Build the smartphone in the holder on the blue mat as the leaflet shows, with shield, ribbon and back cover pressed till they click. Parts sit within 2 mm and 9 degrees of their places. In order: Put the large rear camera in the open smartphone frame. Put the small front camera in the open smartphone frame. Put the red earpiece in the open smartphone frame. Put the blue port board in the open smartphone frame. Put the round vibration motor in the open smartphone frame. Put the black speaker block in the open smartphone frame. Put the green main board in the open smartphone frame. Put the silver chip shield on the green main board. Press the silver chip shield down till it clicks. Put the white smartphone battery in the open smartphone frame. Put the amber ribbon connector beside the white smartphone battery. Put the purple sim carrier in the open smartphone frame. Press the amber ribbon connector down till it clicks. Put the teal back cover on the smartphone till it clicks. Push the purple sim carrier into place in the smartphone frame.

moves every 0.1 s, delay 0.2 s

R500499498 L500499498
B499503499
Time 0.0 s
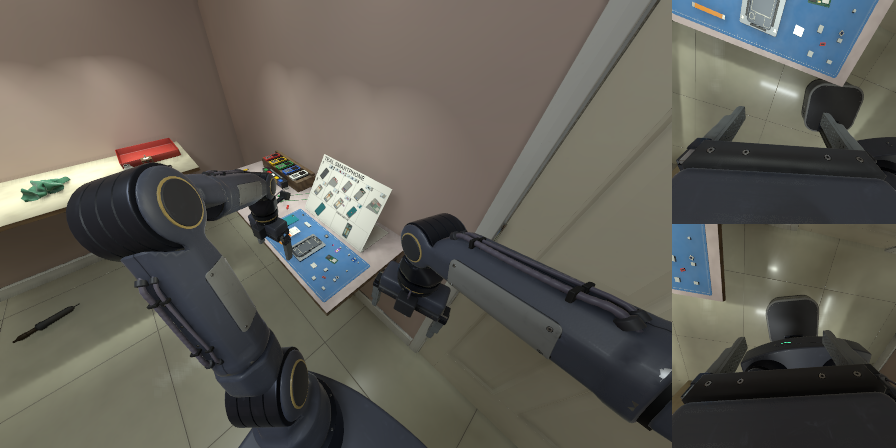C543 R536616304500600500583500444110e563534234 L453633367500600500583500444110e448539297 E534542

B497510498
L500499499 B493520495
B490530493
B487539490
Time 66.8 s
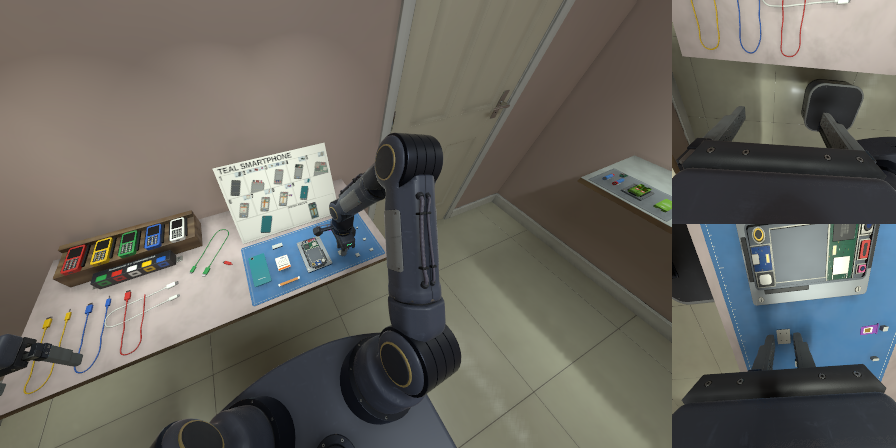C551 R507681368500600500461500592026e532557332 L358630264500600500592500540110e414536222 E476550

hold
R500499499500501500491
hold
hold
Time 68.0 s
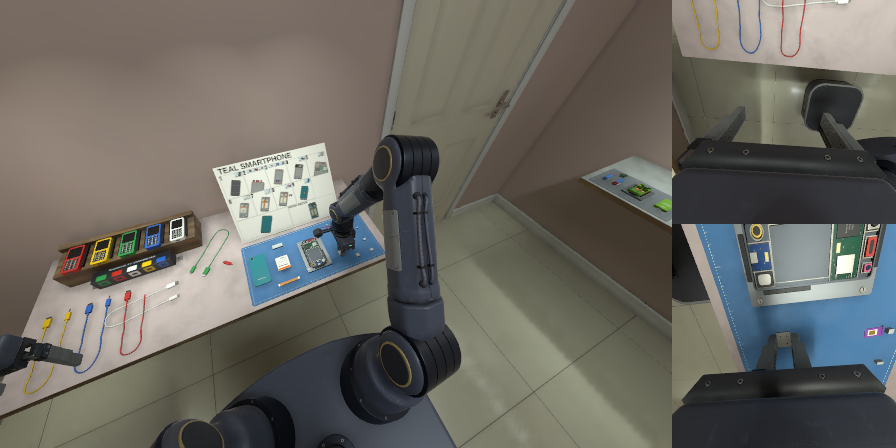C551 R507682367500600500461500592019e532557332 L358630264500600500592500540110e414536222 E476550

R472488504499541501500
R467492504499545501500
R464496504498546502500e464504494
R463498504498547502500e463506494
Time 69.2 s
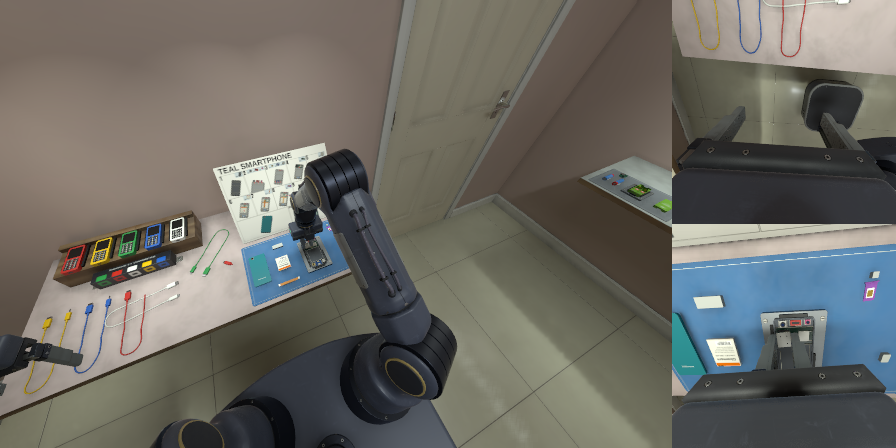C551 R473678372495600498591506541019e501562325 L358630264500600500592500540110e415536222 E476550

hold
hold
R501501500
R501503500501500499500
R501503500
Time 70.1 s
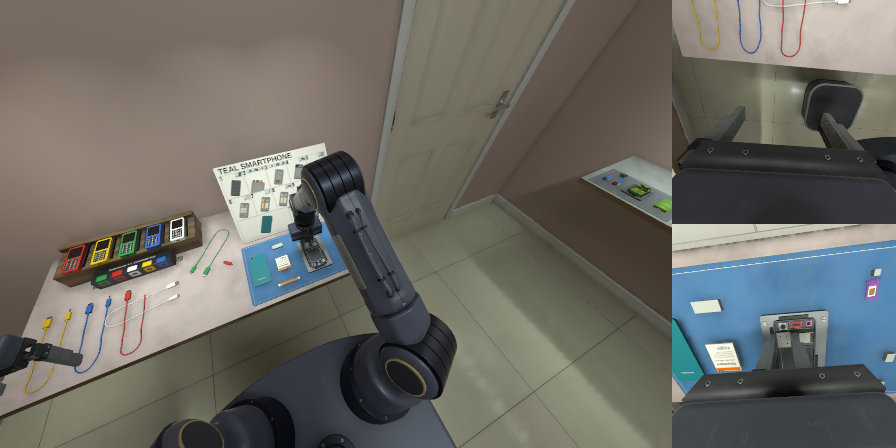C551 R473679372496600499592504540019e500563325 L358630264500600500592500540110e414536222 E476550

hold
hold
R501500499500500500510
R501500499500500500505
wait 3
R501500500
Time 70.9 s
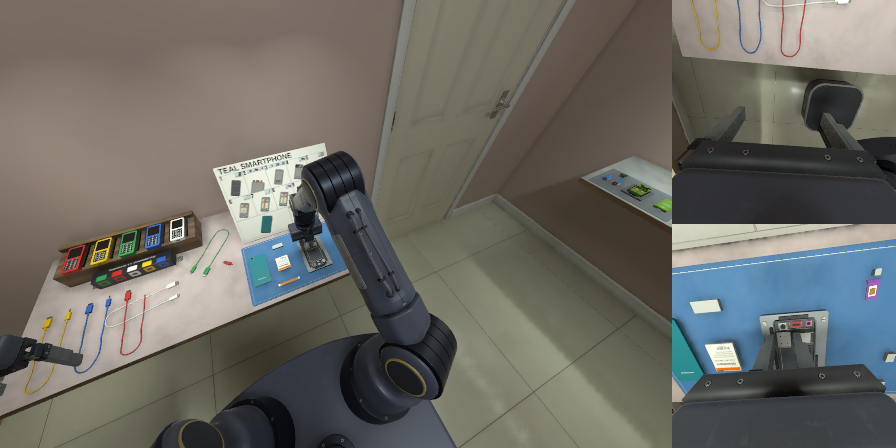C551 R473679372496600499592505540028e500563326 L358630264500600500592500540110e414536222 E476550

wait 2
R501497500
R500495499
R493496496501500498500
R488498493501499496500
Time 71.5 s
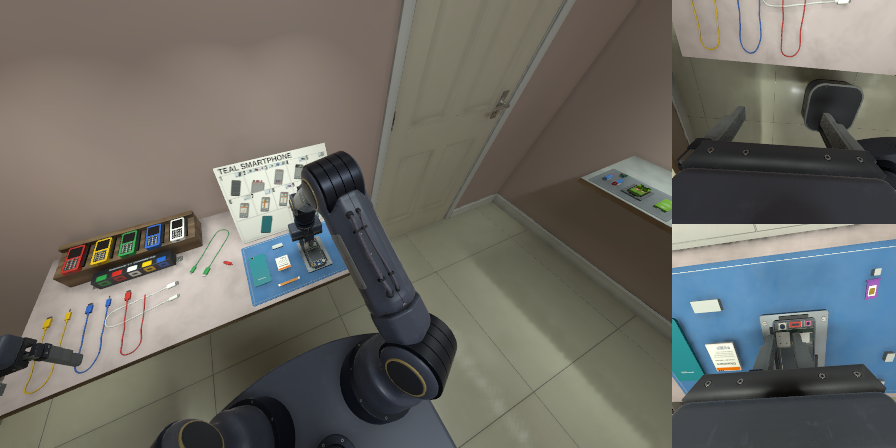C551 R473679372496600499592504540024e500563325 L358630264500600500592500540110e414536222 E476550

R489500493501499496500
R496502497
R500505499
R501507500
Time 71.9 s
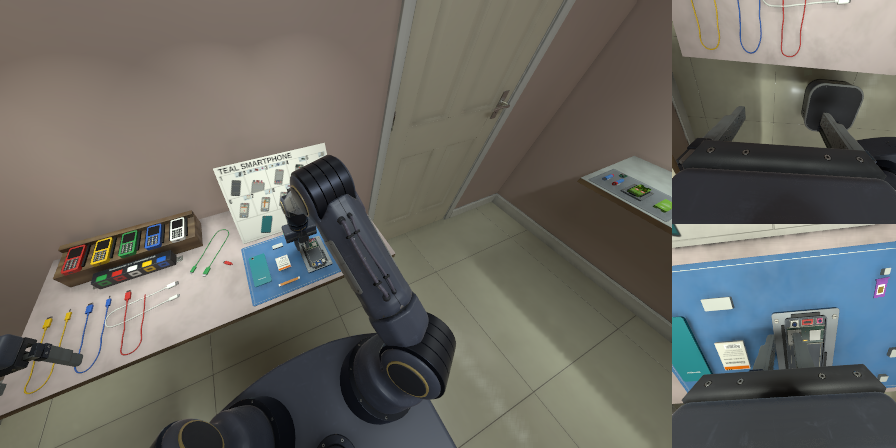C551 R470679370500600500591500540024e496563323 L358630264500600500592500540110e415536222 E476550

R501508499
R501510499
R501509499
hold
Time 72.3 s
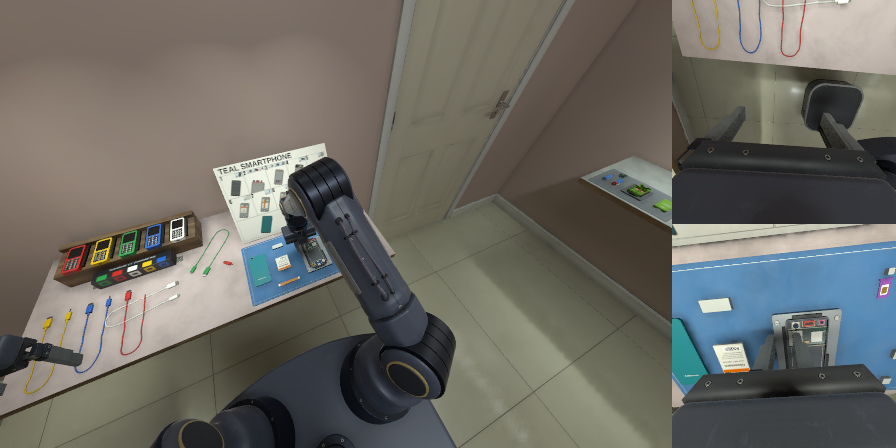C551 R469680371500600501591499540024e495564323 L358630264500600500592500540110e414536222 E476550

hold
R501500499
R500491498499502501500
R496486494500517501500
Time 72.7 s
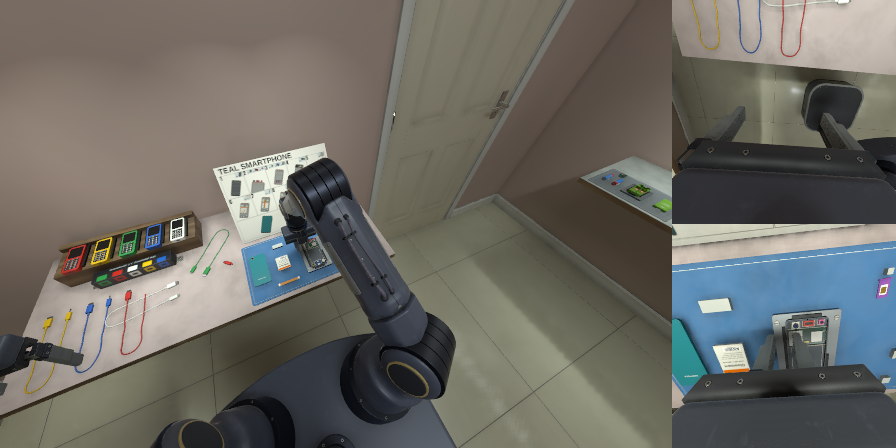C551 R469680371501600501592499540024e494565323 L358630264500600500592500540110e414536223 E476550

R491485489500533501538
R486489485500542501500
R484493484500545500500
R483496483500546500500e475504474
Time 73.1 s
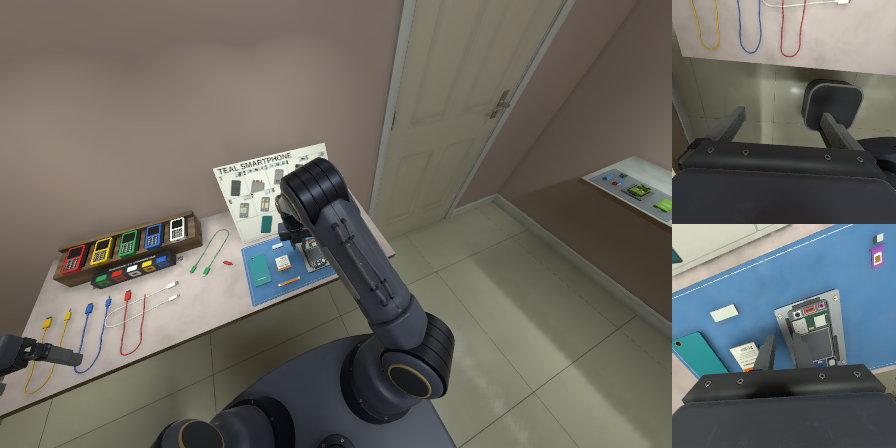C551 R466675368500600500599500510024e493562319 L358630264500600500592500540110e414536222 E476550

R483498483500546500500e475506474
R483500483500546501500e477507476
R484502484500545500500
R485507484500544500500
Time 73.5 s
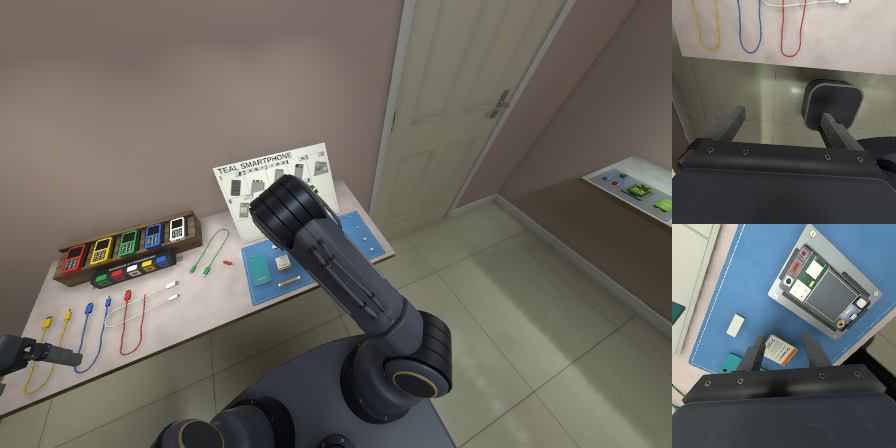C551 R459674361500600500585500448061e483563308 L358630264500600500592500540110e415536222 E476550

R488510487501537500500
R493507492500523501500
R498502497500508501500
hold
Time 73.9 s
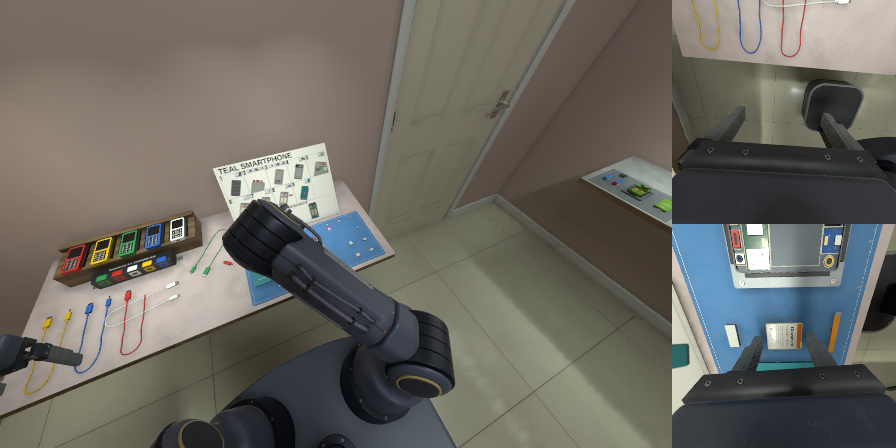C551 R453677355500600500543500410062e475567300 L358630264500600500592500540110e415536222 E476550

R502500500500500500500
hold
R501500500
R501504500
R501508500500499500500
R501509500
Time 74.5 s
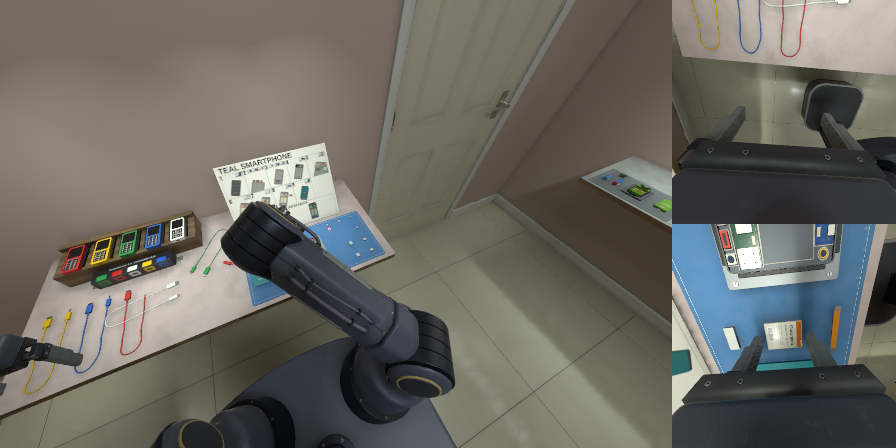C551 R453677355500600500540500408062e474568299 L358630264500600500592500540110e415536222 E476550

R500505499
R501502499
hold
R502500500500500500490
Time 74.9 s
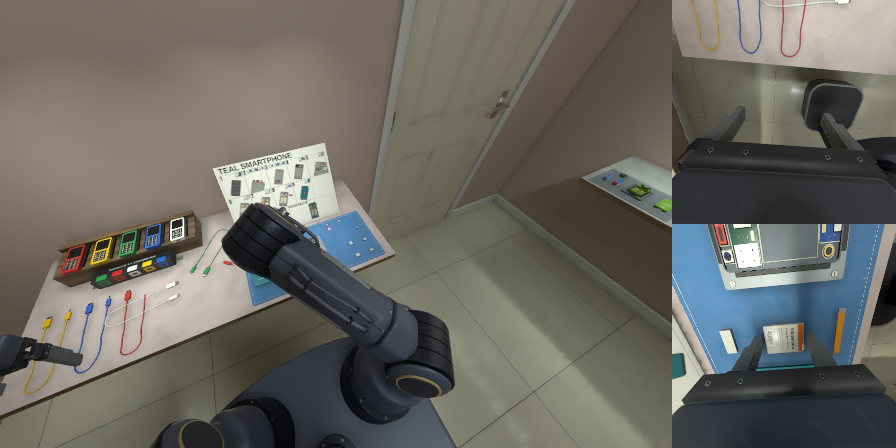C551 R453680355500600500541500409062e473569300 L358630264500600500592500540110e415536222 E476550

hold
hold
hold
hold
hold
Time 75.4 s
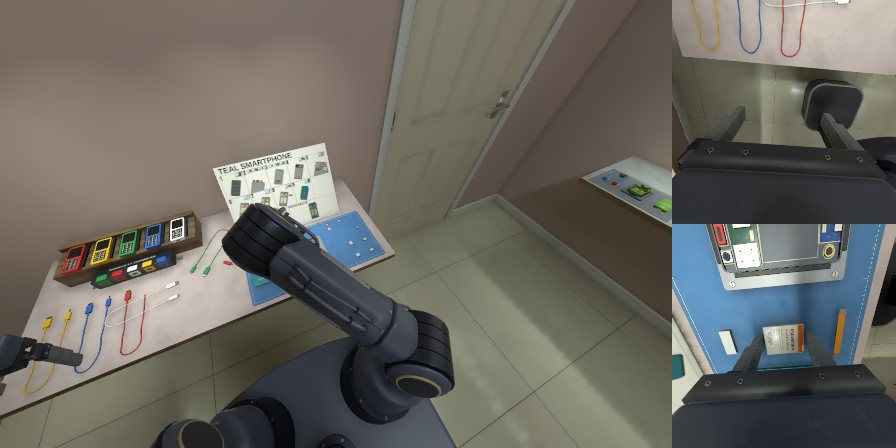C551 R453681355500600500541500409055e473570301 L358630264500600500592500540110e415536222 E476550

hold
R501499499500500500496
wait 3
R501493500
R501488500500497500500
R505486501501482501500
R510488502501466501500
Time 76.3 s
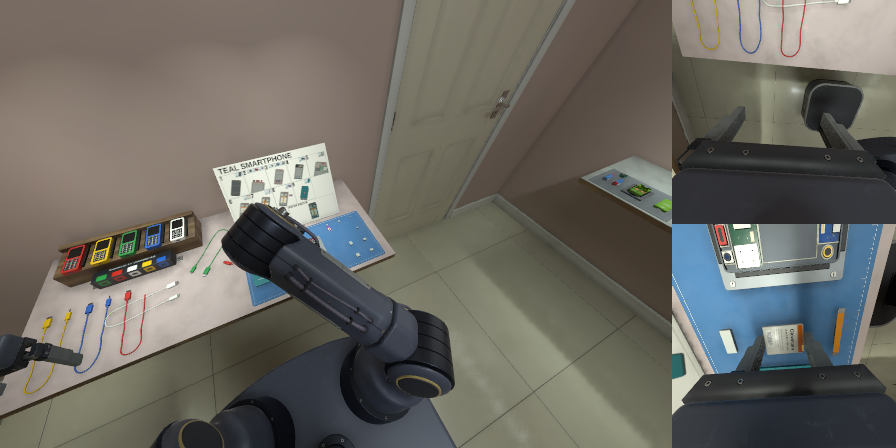C551 R453679355500600500541500409055e473569300 L358630264500600500592500540110e415536222 E476550

R514491503500456500500
R515494504500452500500
R516496504500450500500
R517497505500450500500
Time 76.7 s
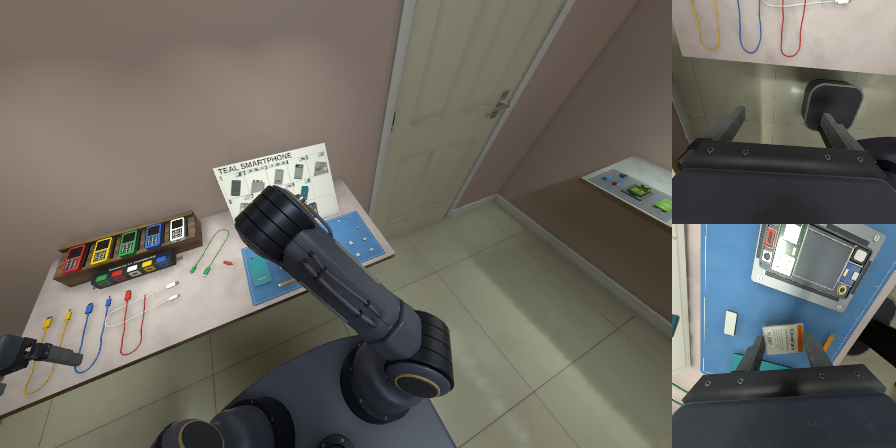C551 R456675356500600500579500439055e479563303 L358630264500600500592500540110e415536222 E476550

R518498505501450500500e522491517
R518499505501450501500e523492517
R518499504501450501500
R518499505501450500500
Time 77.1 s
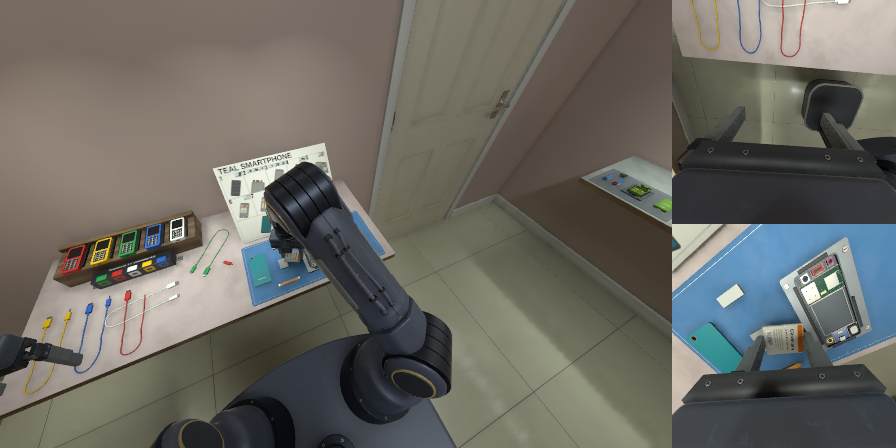C551 R463674358499600501600501506055e489559311 L358630264500600500592500540110e415536222 E476550

R518500505501449500500
R519501505501449500500
R519501505501449500500
R518501505501450500500
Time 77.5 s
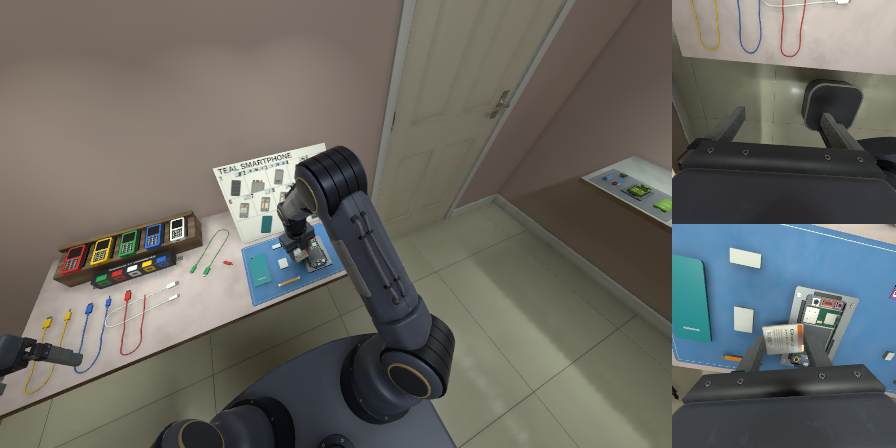C551 R470674360498600501571501570055e500556318 L358630264500600500592500540110e414536222 E476550

R517502504502450500500
R516503504502451500500
R515505504502453500500
R514507504501459500500
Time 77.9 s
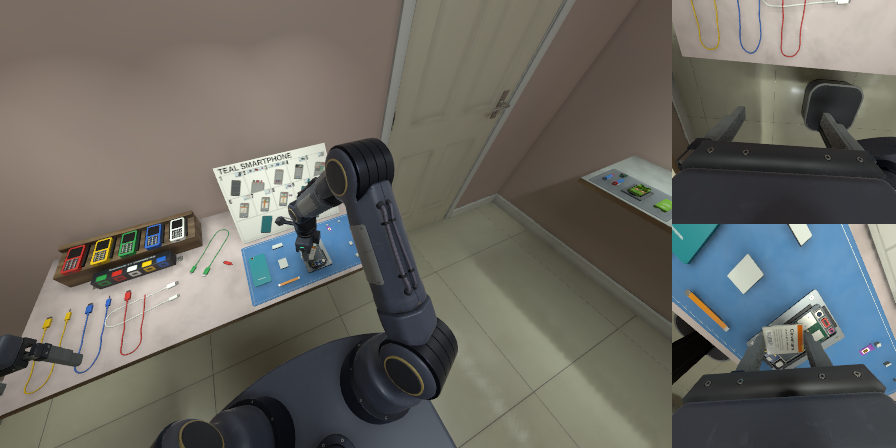C551 R477675362497600501507499600055e511556325 L358630264500600500592500540110e414536222 E476550

R509505502501475500500
R504502500500489500500
hold
hold
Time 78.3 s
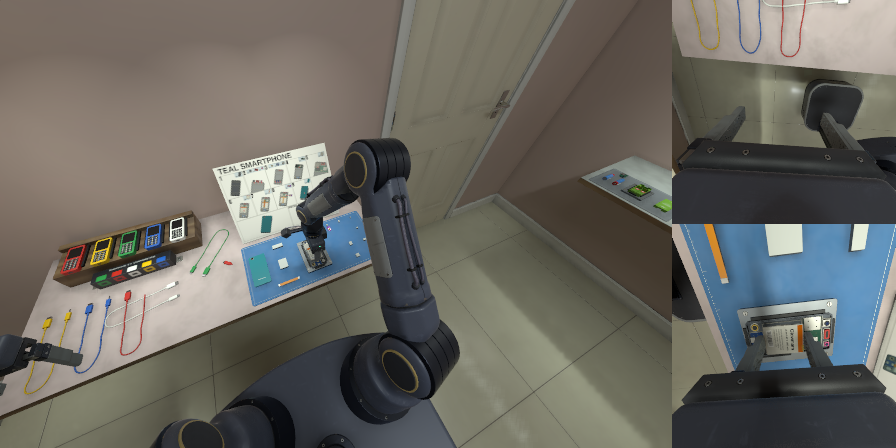C551 R481678364497600501460498592055e519558330 L358630263500600500592500540110e414536222 E476550

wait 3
R500502500
R500504500501500501500
R501504500
R502502499
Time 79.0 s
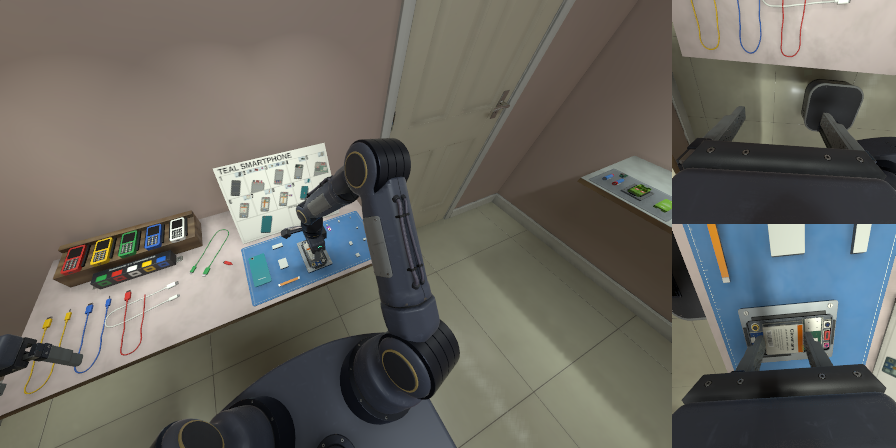C551 R481678364497600501459498591055e519558330 L358630264500600500592500540110e414536222 E476550

R502501500
R503500500
R503500501500500499500
hold
